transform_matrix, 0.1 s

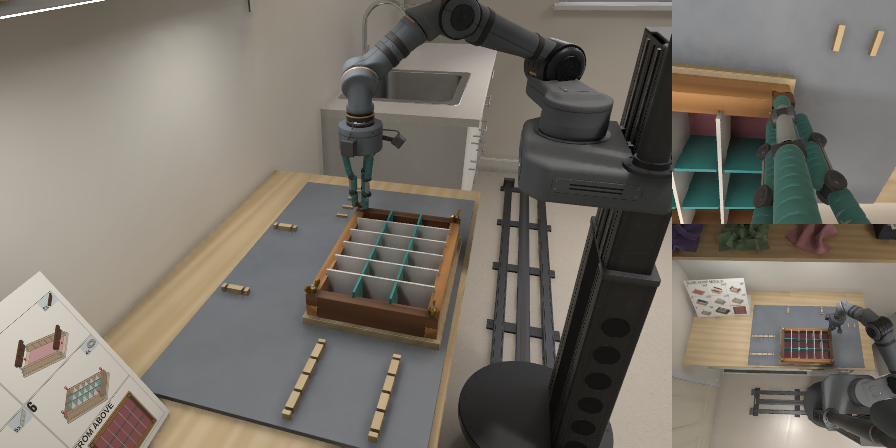R 505 88 100, 0 -1 -100, 77 -64 0, 16. Base. Camera 205 1134 671, 29 -81 -50, -95 -31 -3
matrix: 0.637 0.771 -0.003 0.505 0.771 -0.637 -0.006 0.088 -0.007 0.001 -1.000 0.100; gripper: 0.016
base: 0.000 0.000 0.000

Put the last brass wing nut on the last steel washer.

matrix: 0.934 0.357 0.003 0.505 0.357 -0.934 -0.005 0.089 0.001 0.006 -1.000 0.099; gripper: 0.009
